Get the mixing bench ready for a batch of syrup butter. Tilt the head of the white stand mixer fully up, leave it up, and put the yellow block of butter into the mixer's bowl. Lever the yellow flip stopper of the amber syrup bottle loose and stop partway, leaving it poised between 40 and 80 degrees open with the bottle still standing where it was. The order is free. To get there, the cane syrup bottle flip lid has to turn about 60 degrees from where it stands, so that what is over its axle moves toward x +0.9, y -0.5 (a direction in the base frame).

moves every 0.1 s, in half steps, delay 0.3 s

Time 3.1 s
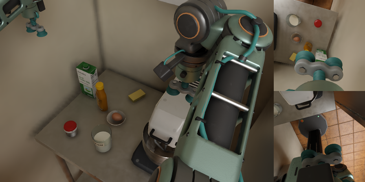C547 R527599336500600500586500449040e514570266 L421606410499600500415499552040e405572338

hold
R500504500 L500504500
R500516500e500516500 L500516500e500516500
R500530500e502534500 L498532500e502534500
R500546500e500544500 L500546500e500544500
R500556500e492542503 L502554500e492542503
R500550500e494542503 L502550500e494542501
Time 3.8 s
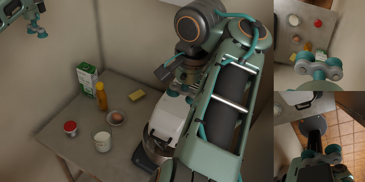C547 R527602336500600500586500449040e514571266 L421608410499600500415499552040e405573338

R498544500e500542500 L498544500e498542500
R500540498e502542500 L498540498e502542500
R500540498e500540500 L500540498e500542500
R500540500e500542500 L502540500e500542500
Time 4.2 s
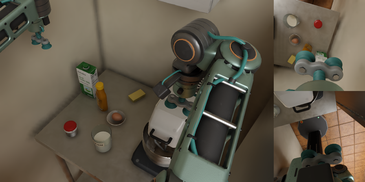C547 R527612337501600500586500448040e513580267 L421619410499600500415499552040e404582339

R500542500e500544500 L500542500e500544500
R500536500e504544498 L500536500e506544497
R500524500e508540495 L500524500e510540495
hold
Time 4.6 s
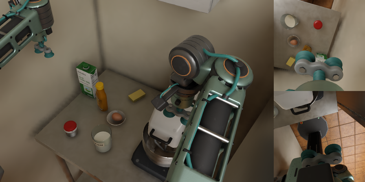C547 R527621336500600500586500449040e513589266 L421627410499600500415499552040e404591339

hold
hold
hold
L498502500
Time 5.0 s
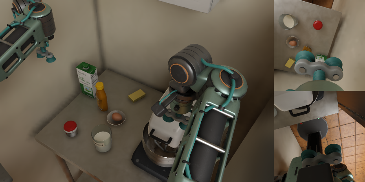C547 R527625336500600500586500449040e514597266 L421631410499600500415499552040e405598338

R500502500 L504504502500502500500
L516512504504512504500
L531522507509522505500
L541532510513528507500
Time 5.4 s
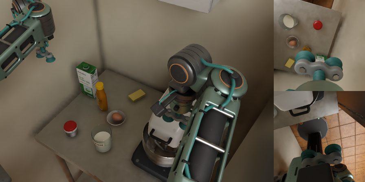C547 R527625336500600500586500449040e514596266 L421632410499600500415499552040e405598338

L546536514515532509500
L548538518515536509500
L550538517515536509500
L550538517515536509500
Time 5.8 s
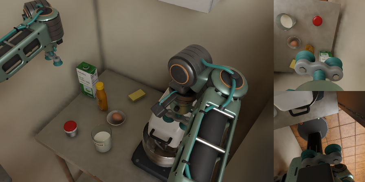C547 R527625336500600500586500449040e514596266 L428637412496600507424492565040e404598339

L550538519515536509500
L550540519515534507500
L548542522513534507500
L548542524513536507500
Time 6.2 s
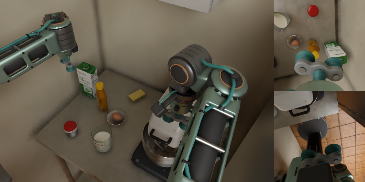C547 R527625336500600500586500449040e514596266 L438645416492598519444480581040e403599342

L551544525515536507500
L553546525515536507500
L553546529515536507500
L555548531515536505500
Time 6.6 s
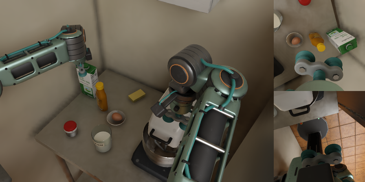C547 R527625336500600500586500449040e514596266 L450655421494595531471468590040e405602346

L556550535515536505500e519528530
L558554539513536505500
L560558544513536505500
L561560548512536503500
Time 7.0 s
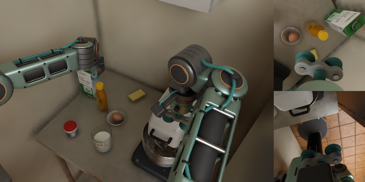C547 R527625336500600500586500449040e514596266 L460664426498591541493459591040e409605349

L563564552512538501500
L562568556512538501500
L560572561512536501500
L558576561514536501500
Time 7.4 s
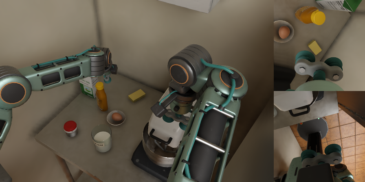C547 R527625336500600500586500449040e514596266 L473676436507588547518452586040e415614356

L556578557516536502500
L551580553516536502500
L547582552518536500500
L541586548518536500500
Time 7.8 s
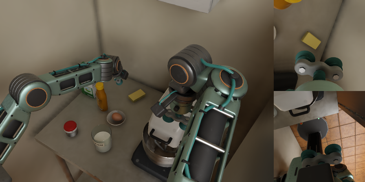C547 R527625336501600500586500449040e514596266 L486692448519584551540446574040e423627364

L537592547520534500500
L532592543522532502500
L526586538522530500500
L519572528518526500500
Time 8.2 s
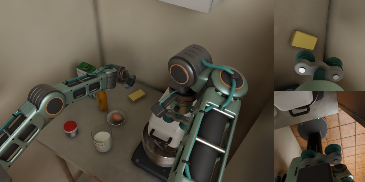C547 R527625336501600500586500449040e514596266 L496709458531578554558439554040e428645371

L510550519514518501500
L503526510
hold
hold
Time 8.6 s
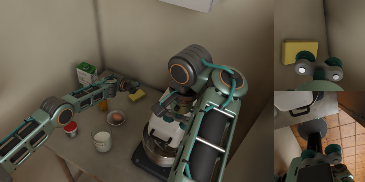C547 R527625337500600500586500449040e514596266 L501726465542571557567434533040e431665375

hold
L502506500500500498460
L510522495502502496500
L513532487502502496500
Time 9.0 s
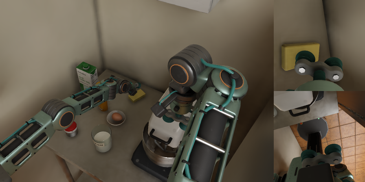C547 R527625336500600500586500449040e514596266 L501728465543570557568433530040e431669376

L507524485
L499512490
L495504494
L497502494498500500500
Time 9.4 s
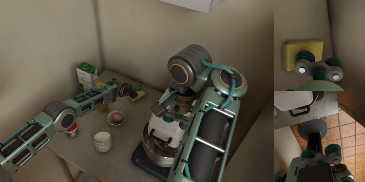C547 R527625336500600500586500449040e514596266 L503732464545568557567431529000e431671376

L499502490492500503500
L500508484489500507500
L502508478485500509500
L502510476483500510500
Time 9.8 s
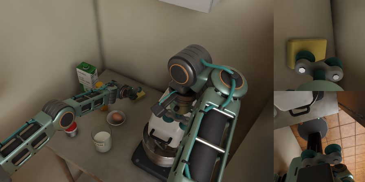C547 R527625336500600500586500449040e514596266 L503733462545569557567432530000e431669376

L502510474483498510500
L500512474483498510500
L499510472483498510500
L499512472483498510500
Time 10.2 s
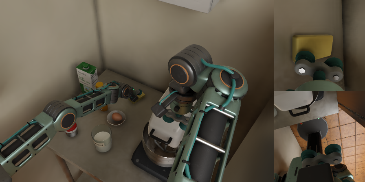C547 R527625336500600500586500449040e514596266 L503735458540577549571440537000e432669375

L499510470485500509500
L499512468485500511500
L499510468483498512500
L497512466483498512500
